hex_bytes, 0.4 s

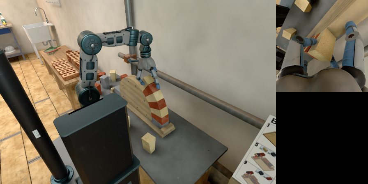R 24 517 885, 3 100 -3, 81 0 59, 51, tips 0 -34 156, 98 0 156, 0 36 157, -97 0 156. Base. Camera 821, -4 56 83, 100 7 0

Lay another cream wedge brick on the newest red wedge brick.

7DF803826800800800C568006EB892800800800800993913800800800800800800
